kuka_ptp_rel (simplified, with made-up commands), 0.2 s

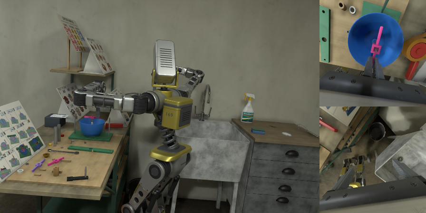R joints 3 115 22 116 -57 99 -147, 308 -349 298, 0 0 -100, 0 -100 0, 110. L joints 91 38 -83 102 -87 97 100, 440 143 155, 0 0 -100, 59 -81 0, 5. Torso joints 414. Base. Camera -757 1244 580, 54 -82 -20, -82 -56 9

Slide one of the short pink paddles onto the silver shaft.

L: PTP_REL {A1 -1.51, A2 0.17, A3 -0.81, A4 0.37, A5 -1.50, A6 -1.47, A7 0.02}
L: GRIP(0.3)
